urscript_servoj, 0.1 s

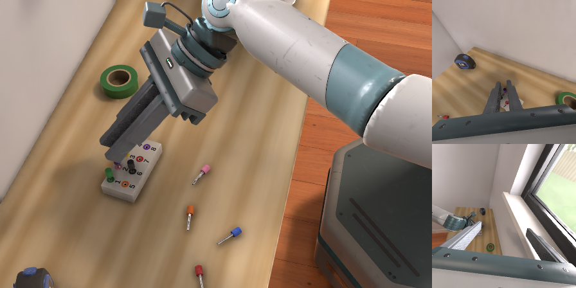R joints 54 71 -19 140 -109 77 30, 554 -317 431, 81 29 -51, 42 -89 16, 128. L joints 65 6 -85 86 -160 76 76, 745 -97 69, 72 -10 -69, -13 -99 0, 17. Torso joints 727. Camera 873 422 710, -31 -55 -78, -86 51 -2
servoj([0.9436, 1.2362, -0.3346, 2.4500, -1.9093, 1.3484, 0.5323]) # right
rq_move(0) # right
servoj([1.1269, 0.1114, -1.4765, 1.5007, -2.7943, 1.3279, 1.3314]) # left
rq_move(221) # left
set_torso([0.727])

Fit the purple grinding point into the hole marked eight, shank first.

servoj([0.9460, 1.2359, -0.3342, 2.4488, -1.9068, 1.3493, 0.5314]) # right
servoj([1.1460, 0.1118, -1.5058, 1.4943, -2.7783, 1.3148, 1.3538]) # left
